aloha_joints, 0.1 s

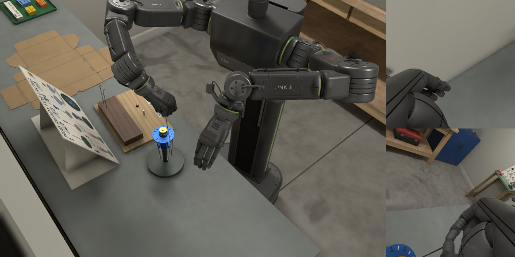R joints 108 34 -101 90 138 -72 -65, 475 -55 294, 0 0 -100, -40 92 0, 0, tips 15 33 91, 16 43 92, 6 38 53, -9 36 47, -18 35 43. L joints 130 43 -116 107 85 -67 64, 546 159 346, 0 0 -100, -100 0 0, 81, tips 13 10 103, 18 -89 104, 3 -90 105, -11 -90 102, -24 -88 86. Torso joints 784. Base. Camera 1061 493 1155, -52 -39 -76, -60 80 0
[2.277, 0.750, -2.017, 1.867, 1.490, -1.171, 1.125, 1.00, 0.013, 0.010, 0.103, 0.018, -0.089, 0.104, 0.003, -0.090, 0.105, -0.011, -0.090, 0.102, -0.024, -0.088, 0.086, 1.891, 0.598, -1.754, 1.568, 2.410, -1.256, -1.131, 0.00, 0.015, 0.033, 0.091, 0.016, 0.043, 0.092, 0.006, 0.038, 0.053, -0.009, 0.036, 0.047, -0.018, 0.035, 0.043, 0.784, 0.000, 0.000, 0.000]

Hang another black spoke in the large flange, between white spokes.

[2.277, 0.750, -2.017, 1.868, 1.490, -1.172, 1.125, 1.00, 0.013, 0.010, 0.103, 0.018, -0.089, 0.104, 0.003, -0.090, 0.105, -0.011, -0.090, 0.102, -0.024, -0.088, 0.086, 1.879, 0.600, -1.757, 1.573, 2.401, -1.247, -1.134, 0.00, 0.018, 0.042, 0.086, 0.018, 0.036, 0.088, 0.006, 0.038, 0.053, -0.009, 0.036, 0.047, -0.018, 0.035, 0.044, 0.784, 0.000, 0.000, 0.000]
